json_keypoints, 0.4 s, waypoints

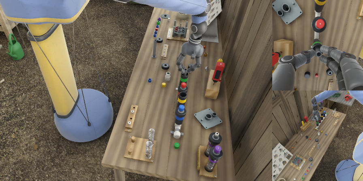R 839 -310 206, -7 1 -100, -100 4 7, 11, tips 0 -17 176, 15 17 178, -15 16 178. Base. Camera 720 -1337 1019, -11 70 -70, 99 16 0
{"arm": {"points": [847.3, -310.7, 325.2, 854.8, -310.4, 204.5, 823.6, -309.1, 206.6], "thumb": [0.0, -17.5, 176.5], "index": [15.2, 16.6, 177.9], "middle": [-15.2, 16.0, 177.7]}, "base": [0.0, 0.0, 0.000]}

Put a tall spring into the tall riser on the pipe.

{"arm": {"points": [827.2, -374.7, 355.2, 849.6, -375.0, 233.4, 788.5, -372.5, 237.6], "thumb": [0.0, -32.5, 176.5], "index": [15.2, 31.6, 177.9], "middle": [-15.2, 30.9, 177.8]}}
